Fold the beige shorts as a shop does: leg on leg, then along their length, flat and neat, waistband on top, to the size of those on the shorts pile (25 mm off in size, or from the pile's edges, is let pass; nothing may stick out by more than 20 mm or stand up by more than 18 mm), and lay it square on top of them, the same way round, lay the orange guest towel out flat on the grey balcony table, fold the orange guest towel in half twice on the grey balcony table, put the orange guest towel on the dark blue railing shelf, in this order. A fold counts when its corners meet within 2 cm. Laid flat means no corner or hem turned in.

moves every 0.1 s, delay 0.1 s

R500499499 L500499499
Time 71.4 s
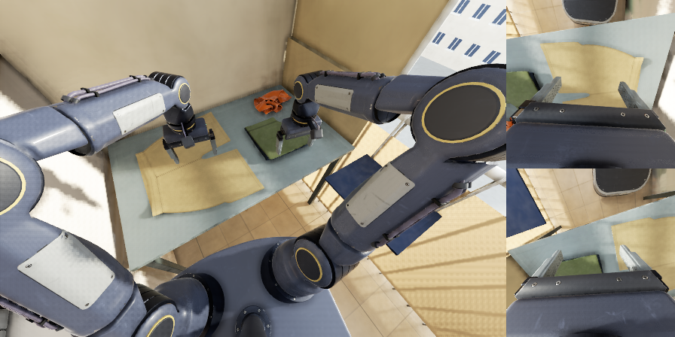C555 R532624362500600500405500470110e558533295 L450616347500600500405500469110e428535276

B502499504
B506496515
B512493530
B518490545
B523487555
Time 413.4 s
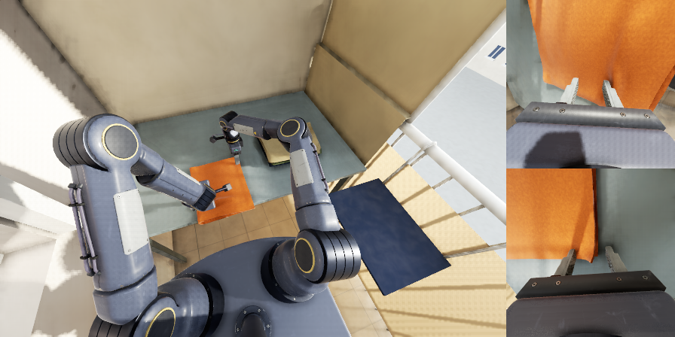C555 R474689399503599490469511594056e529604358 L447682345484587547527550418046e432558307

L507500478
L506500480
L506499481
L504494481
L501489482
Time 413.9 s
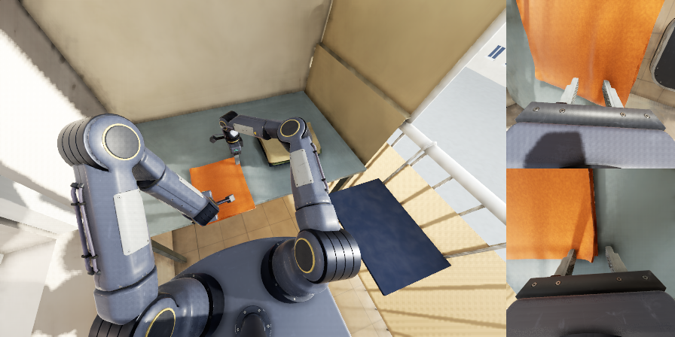C555 R474688399503599490469511594056e529604358 L450682334484587547527550418046e433558307

L496486488
L492486495498500499503
L489487501
L489489503498500500500
L491492504
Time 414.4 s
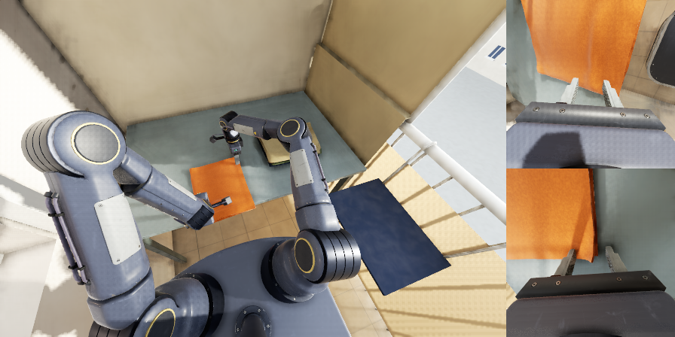C555 R474688399503599490469511594056e529604358 L448676330485588546527548417046e430551300

L494494504
L496497502
hold
L500499499500500499500
hold
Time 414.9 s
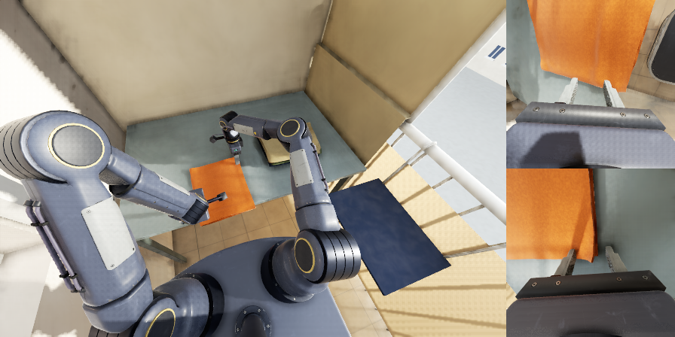C555 R474689399503599490469511594056e529604358 L445673332485588545527547416049e429548297

L500500499500500500500
hold
L497498502499500500500
L493496506497500500500
L490495510496500499500
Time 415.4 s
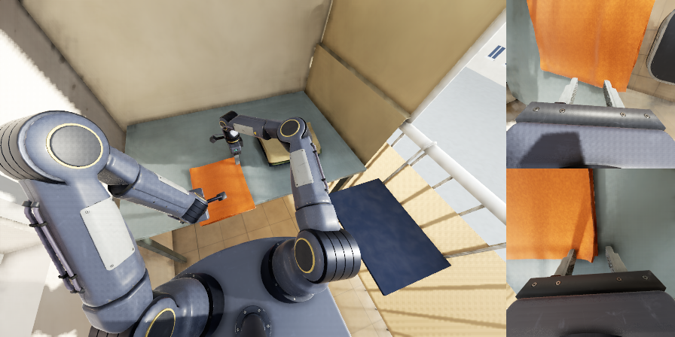C555 R474688399503599490469511594056e529604358 L444673332486589544527546416049e428547296

L487495513495500498503
L484495517493500498500e504494494
L483494520493500498500e493499497
L483495523493500497500e473507501
L482497524492500497500e459515505
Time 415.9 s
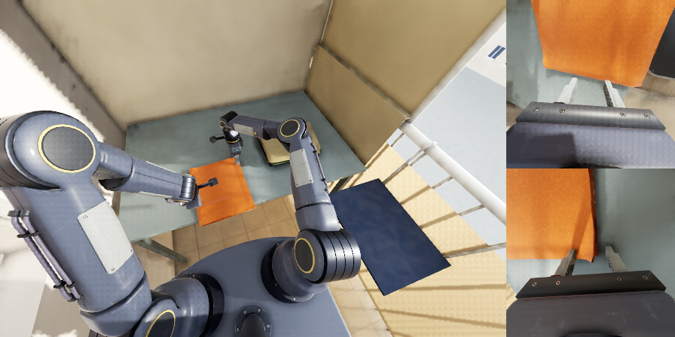C555 R474689399503599490469511594056e529604358 L438671339488593535528537412051e428544292

L483499526490500497500e458521508
L486500527490500497500
L490501528490501497500
L490503531490501497503
L490506532491500496500
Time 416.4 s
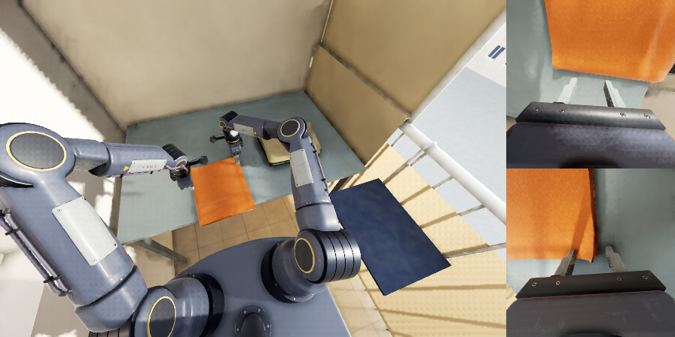C555 R474689399503599490469511594056e529604358 L429670354493598519531521407052e409555297

L490509534491500496500
L491511533491500497504
L491514531490500497500
L492516527490500497500
L493517522491500497500
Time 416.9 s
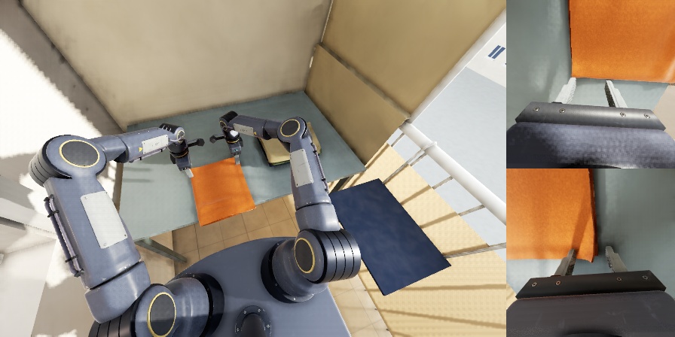C555 R474689399503599490469511594056e529604357 L423676374501600498531498405056e405576310

L495519515494500498500
L497520509
L498518505500500500500
L499514503
L500509501
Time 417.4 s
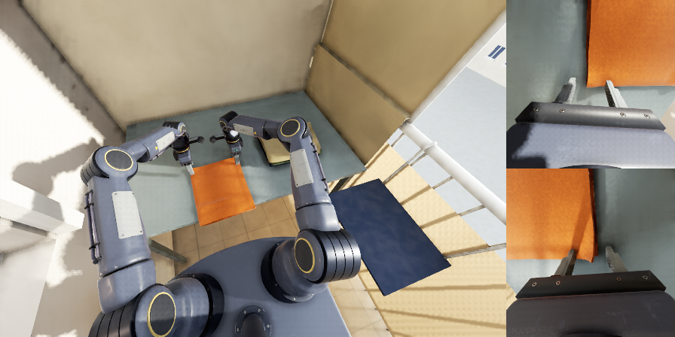C555 R474688399503599490469511594056e529604357 L421686382504599488530487406056e409593319

L500503500
hold
hold
R501500499500500500489 L500500498500500500487
R501500497499500500482 L500500497500500500479
R502500495499500499500 L501500495499500500500
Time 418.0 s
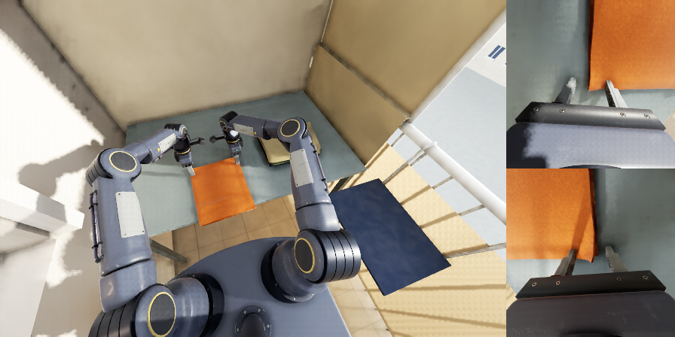C555 R474689399503599490469511594056e529604357 L421688382504599488530487406056e409595319

R502500495499500499475 L502500493498500500472
R502499495499500500500 L502500493498500499500
R501499495499500500490 L502500494498500499477e503501502
R501499495500500500493 L501499495499500500500
R501499495502500500490 L501499496501500501494
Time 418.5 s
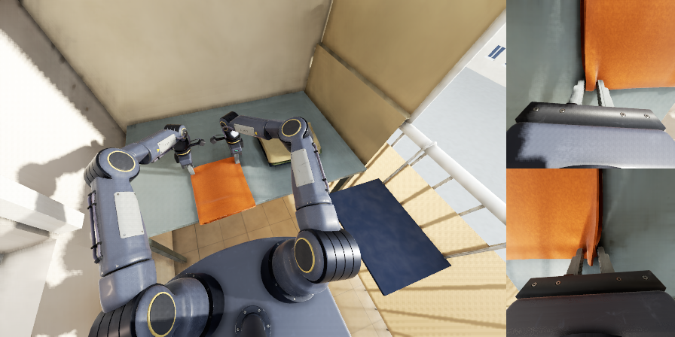C555 R475689397504599488469513594027e530603357 L421689380505599486530485406024e409595319

R502499496504500501500 L501499496504500501500
R502498496505500502495 L501498496506500502495
R502498495505500502500 L501498495506500502500
R502499495505500502493 L502498495506500502493
R501499496504500501494 L501499496505500502493
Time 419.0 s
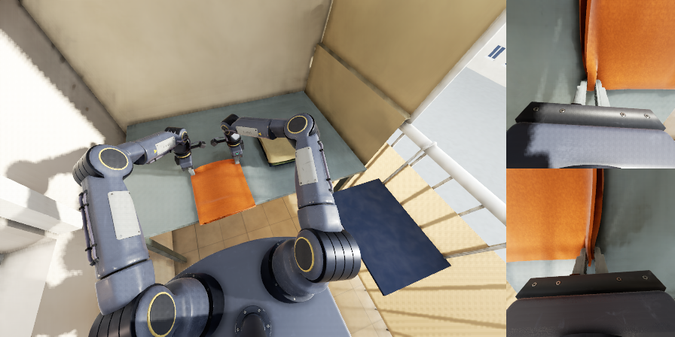C555 R475688394502600494469506595013e535599357 L422688378502600492530492405014e407589317

R501500496503500501500 L501499497504500501494
R501501497 L501499498503500501494
R501500497502500500500 L500499499503500501494
L500499499
hold
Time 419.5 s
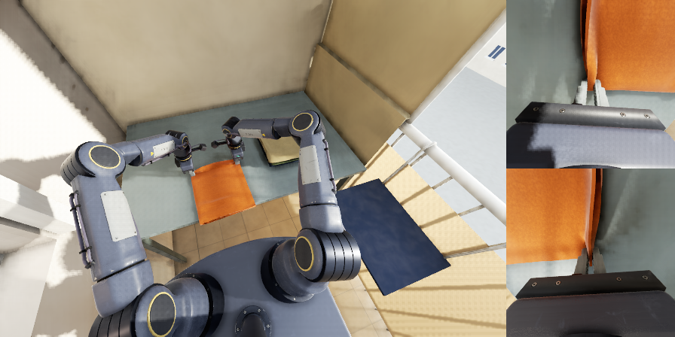C555 R476688393500600500469500595008e537596357 L423688377500600500531500405012e406584315

hold
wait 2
R500500500 L500499500
R500499502 L499498502
R499497504 L498496505
R499495506 L496495507
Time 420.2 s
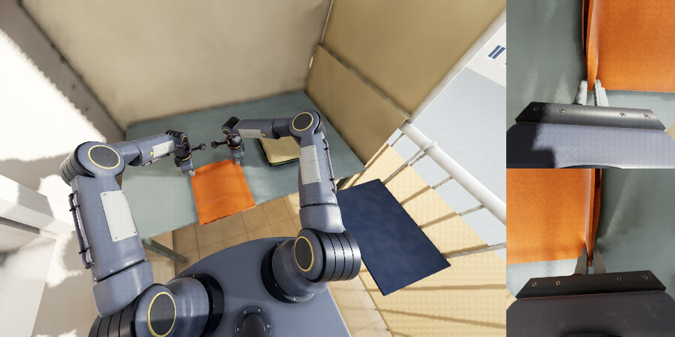C555 R476687394500600500469500595008e537596357 L422687378500600500531500405012e406584315

R498495507 L496495509
R497495509 L495494511
R497495511 L495494513
R497495511 L496496513
R497496509 L496497511
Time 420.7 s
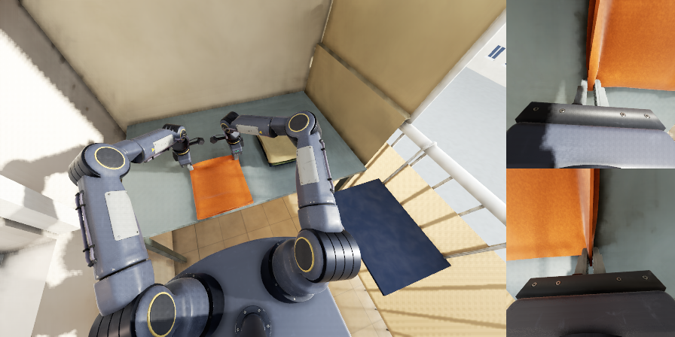C555 R474685399500600500469500595007e535598357 L420685384500600500531500405012e407587316

R498497507 L497497508
R498498505 L498498505
R499499504 L499498504
L499499502
R500499500
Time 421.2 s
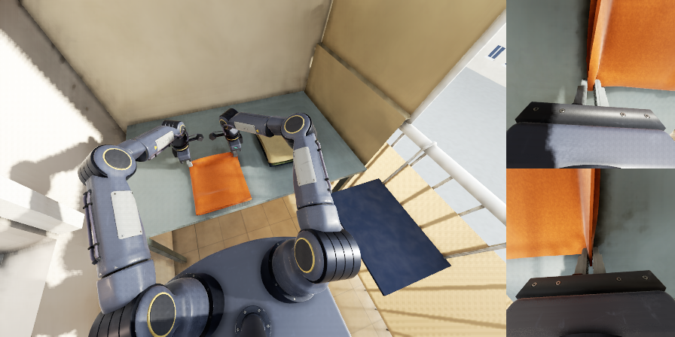C555 R473684403500600500469500595007e532599357 L419684388500600500531500405012e409591318

hold
L500499499
hold
hold
hold
L501498499
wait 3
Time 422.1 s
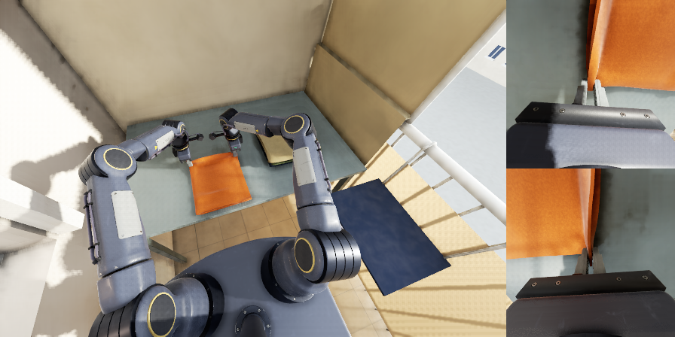C555 R473684403500600500469500595007e531600357 L419684388500600500531500405012e409591318

R501496498 L500497497
R501493496501500501500 L501494496501500500500
R502490494 L502490493502500501500
R503488491502500501500 L502487491502500501500
R503484489503500501500 L503484488503500501500
R504482487504500501500 L504482485503500501500e499474488
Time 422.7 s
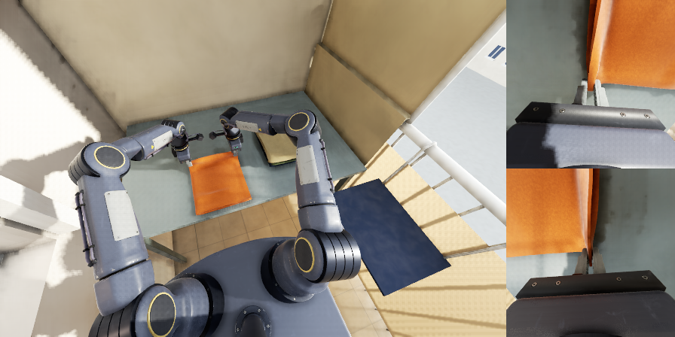C555 R474681401499600501469499595007e535595356 L419681386499600502531502405012e407586316

R505481485504500501500 L505481484504500501500e500472487
R505482484504500501500 L505481483505500502500e498474485
R504483484505500502500 L505483482505500502500e498475484
R505484484505500502500 L505484482505500502500
R506485483505500502500 L505485481505500502500
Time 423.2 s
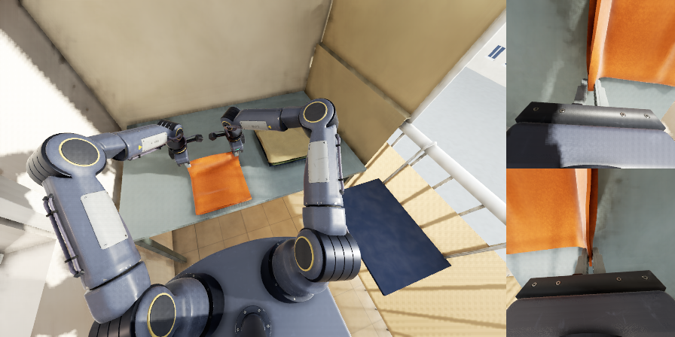C555 R476671393497599510469489595007e543584353 L422671378496599510530511405012e406570308

R506487482505500502500 L506487481505500501500
R506488482506500502500 L506488480506500502500
R506488481507500502500 L506489479507500502500
R506490481507500502500 L506490478507500502500
R506492481507500502500 L506492478507500502500
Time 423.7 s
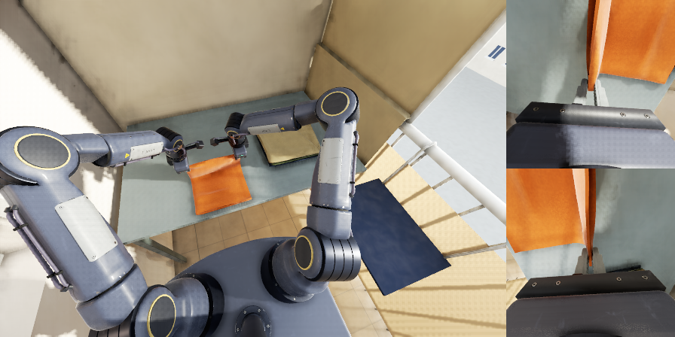C555 R478665385493598520470479593007e549572347 L425664369493598520530521407012e408557298

R506495481507500502500 L506495480507500503500
R506499482508500502500 L506499480507500503500
R506504483508500503500 L505504480508500504500
R506508483508500503500 L505508481509500504500e536486499
R505509484508500502500 L505509484508500503500e539490503
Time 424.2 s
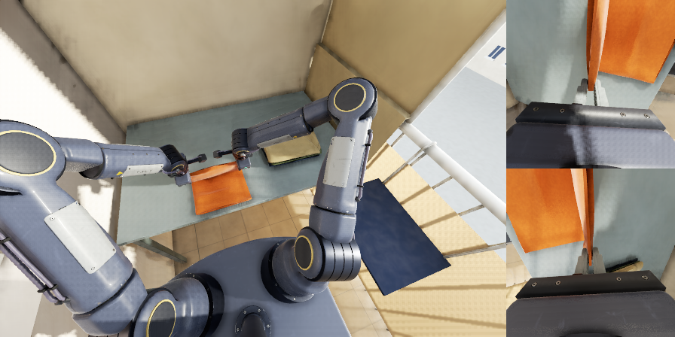C555 R482663374488593535471463588007e552563342 L428663357488593536528538412012e416547291

R504509486507500502500 L504509485506500502500
R504509487506500502500 L503510485505499502500
R504510486507500502500 L503511483507499502500
R505511485508500502500 L504511483509500503500
R505512484509500503500 L505511484509500503500
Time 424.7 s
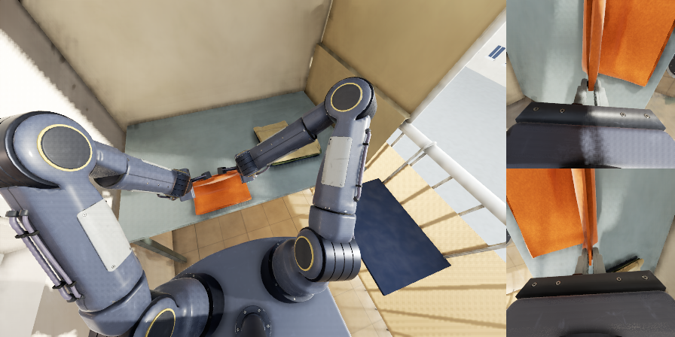C555 R484668367484587547473450582007e550564342 L430668348484587547526549417012e425545293

R506513484509501503500 L506512484509500502500
R504511487507501502500e497523514 L505511486508500502500
R503509489506500502500e497522512 L503510489506500502500
R502507492505500502500 L502507492504500502500
R502504495503500501500 L502504494503500501500
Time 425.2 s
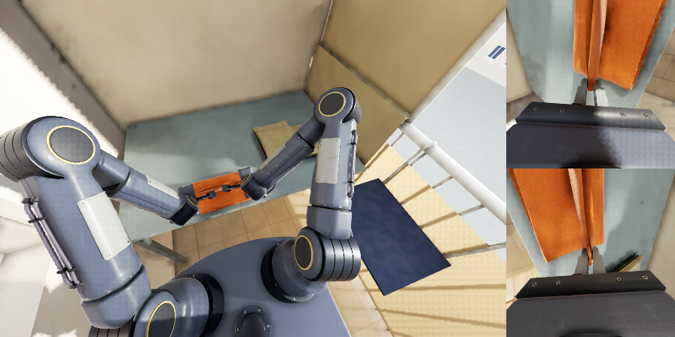C555 R486675359481578559476438575007e548575349 L433675340481579559524562425012e418555301

R501502497
L500500498
hold
R500499499
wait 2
R501500498501500500500 L500500498501500500500
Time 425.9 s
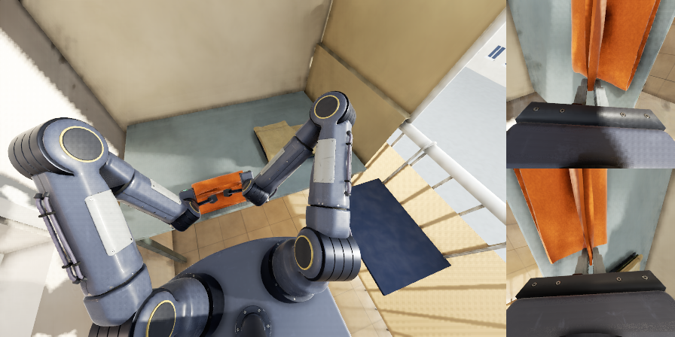C555 R487676358480577561476436573007e548577350 L434676339480577561523564427012e418558304

R501502497 L501502497
R501503496502500500500 L501504496501500501500
R502504494502500501500 L501504494502500501500
R503506492502500501500 L502506492503500501500
R504507491503500501500 L503507491503500501500
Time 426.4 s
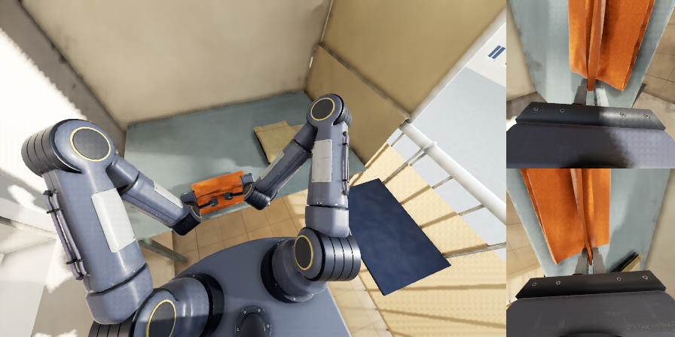C555 R487678356479575562477434572007e547580352 L434678337480575563523566428012e418560306

R503507491504500501500 L503507490503500501500
R503507491 L503507490503500501500
R503506492502500500500 L502506491502500501500
R502504493503500501500 L502504493502500501500
R501503494 L501503495
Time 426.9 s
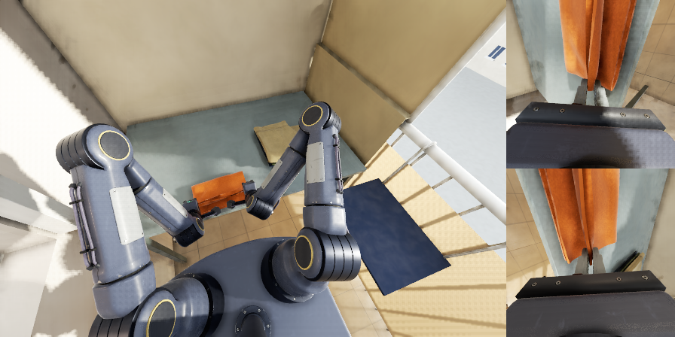C555 R489682352478572566477431569007e543588355 L436681333479572566522569431012e420569313

R501502496 L501502496501500500500
hold
hold
hold
R500498500500500500511 L499498500500500500514
R499497502500500500525 L499497501500500500520
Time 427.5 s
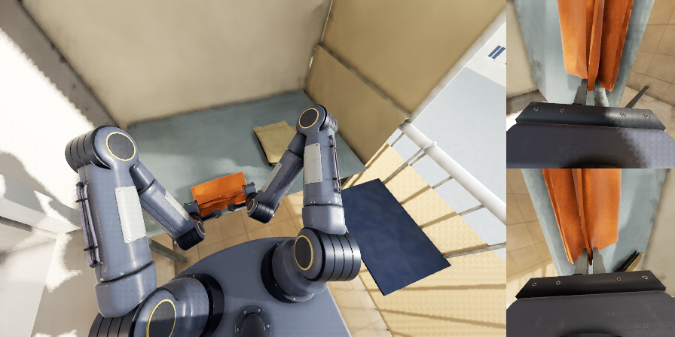C555 R489683351478571567478430567007e542591356 L436682332478571567522571433012e421572315

R499495504 L499495502
R499494505501501500539 L499494504500500500534
R498493505 L498493505
R498494504500500500521 L498494504501500500516
R499494502 L499495502
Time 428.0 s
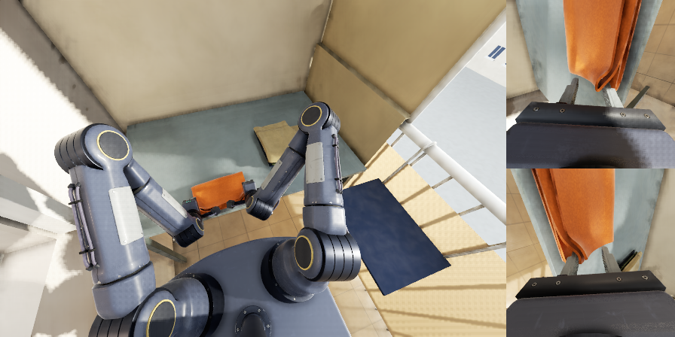C555 R489681353478571567478429567042e543588355 L435681333478571567522570432046e420568312

R500495500 L500496500
R501497495499500500500 L501497496499500500500
R503499491498500499500 L503499491498500500500
R504500488498500499500 L504499488498500500500
R504499487 L504499488498500499500
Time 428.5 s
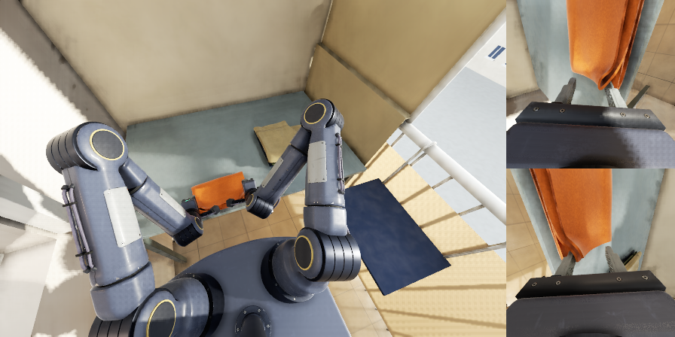C555 R489679352479572566478431569055e544585354 L436679333478572566522570432055e420566311

R504499487498500499500 L504499487498500499500
R504499487497500499500 L504499486498500499500
R504498487 L504498487498500499500
R503496489498500499500 L504497489498500499500
R503494490498500499500 L503494491498500500500
